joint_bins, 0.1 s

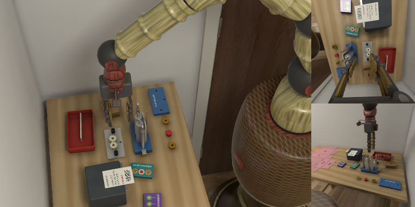R joints 19 10 37 87 0 46 83, 558 -177 156, -1 1 -100, 98 -20 -1, 47. Torso joints 247. Camera 749 713 1359, -21 -59 -78, -95 32 0

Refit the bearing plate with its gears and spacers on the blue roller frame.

128 136 130 124 128 123 125 138 128
